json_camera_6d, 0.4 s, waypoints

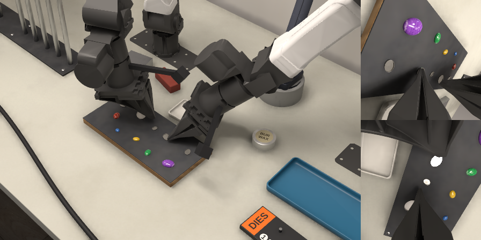R -59 -12 1127, 17 74 65, -20 67 -71, 0. L -16 32 1103, -65 38 66, -68 -67 -28, 0. Camera 816, -1 -72 -69
{"right": {"position": [-0.059, -0.012, 1.127], "rotation": [0.965, 0.014, -0.261, -0.202, 0.673, -0.711], "gripper": 0.000}, "left": {"position": [-0.016, 0.032, 1.103], "rotation": [-0.337, 0.634, -0.696, -0.683, -0.673, -0.283], "gripper": 0.000}}

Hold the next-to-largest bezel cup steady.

{"right": {"position": [-0.031, 0.011, 1.122], "rotation": [0.907, 0.130, -0.401, -0.387, 0.634, -0.670], "gripper": 0.000}, "left": {"position": [-0.015, 0.035, 1.105], "rotation": [-0.337, 0.634, -0.696, -0.683, -0.673, -0.283], "gripper": 0.000}}
